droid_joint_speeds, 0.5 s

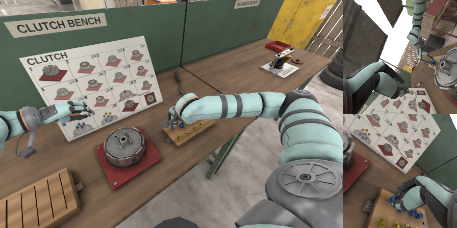R joints 49 73 -55 127 65 -91 109, 457 -265 79, 0 0 -100, 98 -21 0, 11, tips 13 28 105, 20 52 105, 5 51 106. L joints 47 31 -23 89 121 -63 -53, 539 21 195, 31 -65 -70, 11 75 -65, 5, tips 13 -27 105, 13 -52 106, 6 -37 62. Torso joints 271. Base. Head -29 41. Camera 118 -42 550, 60 -37 -71, -48 -87 5

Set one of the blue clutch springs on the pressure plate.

[0.59, -0.32, -0.06, 0.04, 0.66, -0.73, 0.51, 1.00, -0.001, 0.002, -0.002, 0.000, 0.000, 0.000, 0.000, 0.000, 0.000, 0.00, 0.00, 0.00, 0.00, 0.00, 0.00, 0.00, 0.94, 0.000, 0.000, 0.000, 0.000, 0.000, 0.000, 0.000, 0.000, 0.000, 0.000, 0.000, 0.000, 0.000, 0.00, 0.00]
